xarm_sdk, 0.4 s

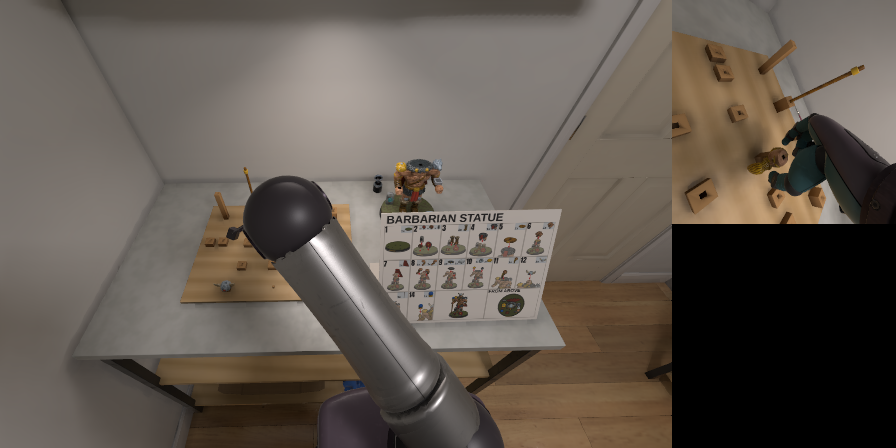R 617 315 73, 12 -22 -97, 87 49 0, 29, tips 15 16 124, 15 77 125, 6 43 74, -10 40 66, -22 40 59. Base. Camera 21 154 759, 66 -2 -75, -3 -100 0
arm.set_servo_cartesian([616.8, 315.0, 72.8, -179.9, 14.8, 119.5])
arm.set_gripper_position(255)
arm.move_thumb(15.1, 16.5, 124.4)
arm.move_index(15.1, 77.1, 125.4)
arm.move_middle(6.4, 43.5, 73.9)
arm.move_ring(-9.8, 40.2, 65.6)
arm.move_little(-21.6, 39.6, 59.0)
base.move(0.0, 0.0, 0.0)

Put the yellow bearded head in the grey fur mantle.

arm.set_servo_cartesian([616.9, 315.2, 70.4, -179.9, 14.8, 119.5])
arm.set_gripper_position(188)
arm.move_thumb(15.1, 22.5, 124.4)
arm.move_index(15.1, 72.1, 125.4)
arm.move_middle(6.5, 43.8, 73.3)
arm.move_ring(-9.9, 40.1, 65.5)
arm.move_little(-21.4, 39.6, 58.7)
